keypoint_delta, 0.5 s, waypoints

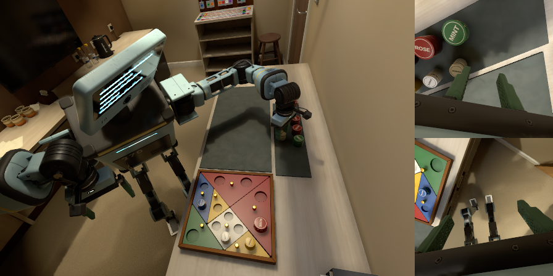R -369 494 271, 0 100 0, -87 0 -49, 110. L 217 666 632, 0 100 -1, -74 0 -68, 46. Base. Camera 767, -12 70 70, 98 17 0

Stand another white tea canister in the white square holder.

R500500500 L523526555500500498499500499 B500500500
